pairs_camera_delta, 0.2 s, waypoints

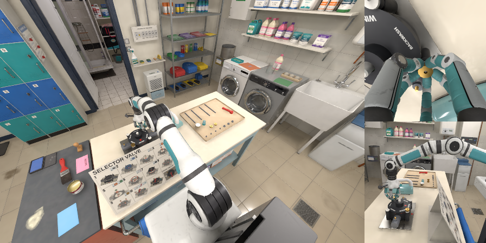R -323 41 1035, -1 71 71, 81 -41 43, 21, tips 0 -18 145, 16 -8 144, 11 15 144, -8 17 145, -17 -3 145. Base. Head -33 44. Camera 856, 0 -71 -70

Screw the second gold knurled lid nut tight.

position x=+0 y=-2 z=-1 rotation rx=+0.2 ry=+7.2 rz=+7.1 grip=-14 thumb thumb_x=+0 thumb_y=+15 thumb_z=-9 index index_x=-16 index_y=+15 index_z=-12 middle middle_x=-16 middle_y=-15 middle_z=-13 ring ring_x=+4 ring_y=-24 ring_z=-14 little little_x=+23 little_y=+0 little_z=-14 | base forward=+0 left=+0 turn_left=+0.0
